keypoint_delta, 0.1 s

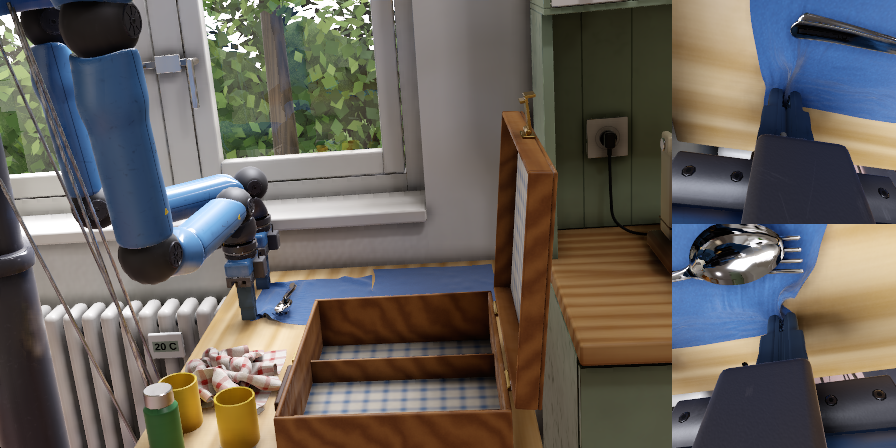R -237 646 1612, 1 100 1, -11 1 -99, 2. L -222 646 1782, 0 100 0, -10 0 -99, 5. Base. Camera 659, -3 28 96, 100 10 0

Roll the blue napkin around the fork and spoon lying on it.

R501503502499501503498500494 L500504498497500496499500504 B500500500
